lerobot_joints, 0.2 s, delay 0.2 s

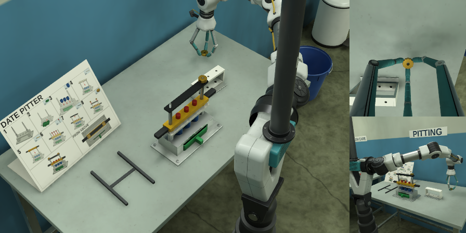R joints -53 118 19 58 -53 65 -68, 548 -628 60, 0 0 -100, -68 -73 0, 28, tips 0 -20 199, 18 11 199, -17 10 199. Torso joints 300. Base. Camera -212 915 1503, 35 -58 -74, -86 -51 0
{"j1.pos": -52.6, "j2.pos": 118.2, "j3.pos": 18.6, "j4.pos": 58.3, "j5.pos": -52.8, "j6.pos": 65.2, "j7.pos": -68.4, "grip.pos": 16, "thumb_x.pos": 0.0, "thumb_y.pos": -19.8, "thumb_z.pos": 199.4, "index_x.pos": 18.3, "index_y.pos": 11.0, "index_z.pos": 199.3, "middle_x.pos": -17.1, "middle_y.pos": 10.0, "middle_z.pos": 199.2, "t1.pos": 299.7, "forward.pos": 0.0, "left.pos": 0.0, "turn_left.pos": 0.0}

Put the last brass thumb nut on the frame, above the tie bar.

{"j1.pos": -33.3, "j2.pos": 118.0, "j3.pos": 13.9, "j4.pos": 74.2, "j5.pos": -61.0, "j6.pos": 71.9, "j7.pos": -58.7, "grip.pos": 7, "thumb_x.pos": 0.0, "thumb_y.pos": -11.9, "thumb_z.pos": 197.4, "index_x.pos": 7.3, "index_y.pos": 4.0, "index_z.pos": 196.3, "middle_x.pos": -6.1, "middle_y.pos": 5.0, "middle_z.pos": 196.2, "t1.pos": 299.8, "forward.pos": 0.0, "left.pos": -0.1, "turn_left.pos": 0.0}
